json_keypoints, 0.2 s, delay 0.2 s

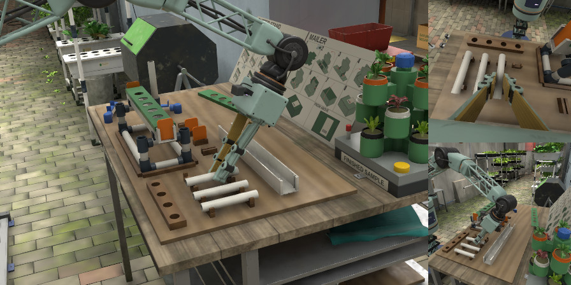R 852 -203 57, -57 0 -82, 0 100 0, 20. Base. Camera 476 -1287 628, 29 87 -39, 93 -35 -7
{"arm": {"points": [920.7, -202.9, 155.5, 852.1, -223.4, 57.1, 852.0, -182.9, 57.1]}, "base": [0.0, 0.0, 0.000]}

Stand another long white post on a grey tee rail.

{"arm": {"points": [907.5, -197.0, 241.0, 848.7, -203.5, 136.1, 850.1, -183.5, 136.0]}}
